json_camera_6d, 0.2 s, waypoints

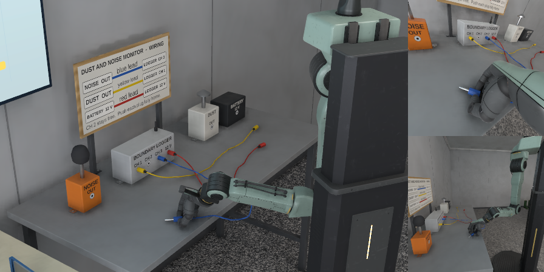R -83 288 2034, -42 84 34, -11 -42 90, 5, tips 23 37 129, 24 70 131, 7 52 89, -14 48 80. Base. Camera 1120, 0 -91 -42
{"arm": {"position": [-0.083, 0.288, 2.034], "rotation": [-0.900, -0.344, -0.269, -0.108, -0.422, 0.900], "gripper": 0.005, "thumb": [0.023, 0.037, 0.129], "index": [0.024, 0.070, 0.131], "middle": [0.007, 0.052, 0.089], "ring": [-0.014, 0.048, 0.080]}, "base": [0.000, 0.000, 0.000]}

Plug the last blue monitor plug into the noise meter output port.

{"arm": {"position": [-0.083, 0.290, 2.034], "rotation": [-0.901, -0.342, -0.269, -0.108, -0.422, 0.900], "gripper": 0.000, "thumb": [0.023, 0.047, 0.124], "index": [0.026, 0.060, 0.125], "middle": [0.008, 0.052, 0.086], "ring": [-0.014, 0.048, 0.077]}, "base": [0.000, 0.000, 0.000]}
